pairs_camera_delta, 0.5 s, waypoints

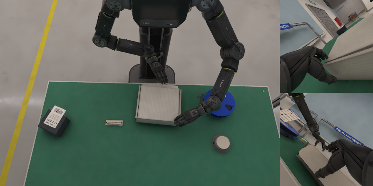R 139 -77 1252, 30 90 33, 25 25 -93, 73, tips 13 -3 105, 18 82 105, 3 82 105, -11 83 102, -23 81 89. L 223 148 1163, -43 51 74, 80 -15 57, 61, tips 13 -1 105, 19 -71 106, 4 -78 105, -11 -78 102, -23 -78 91. Base. Camera 1194, -1 -41 -91

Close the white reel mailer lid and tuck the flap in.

R: position x=-10 y=+25 z=+8 rotation rx=-12.8 ry=+4.9 rz=-2.5 grip=+1 thumb thumb_x=+0 thumb_y=-1 thumb_z=+0 index index_x=+0 index_y=+0 index_z=+0 middle middle_x=+0 middle_y=+0 middle_z=+0 ring ring_x=+0 ring_y=+0 ring_z=+0 little little_x=-1 little_y=+2 little_z=-1 | L: position x=+2 y=+3 z=+8 rotation rx=+0.6 ry=+1.3 rz=-0.2 grip=-15 thumb thumb_x=+0 thumb_y=+0 thumb_z=+0 index index_x=-2 index_y=+14 index_z=-1 middle middle_x=+0 middle_y=+0 middle_z=+0 ring ring_x=+0 ring_y=+1 ring_z=+0 little little_x=+0 little_y=+0 little_z=+0 | base forward=+0 left=+0 turn_left=+0.0
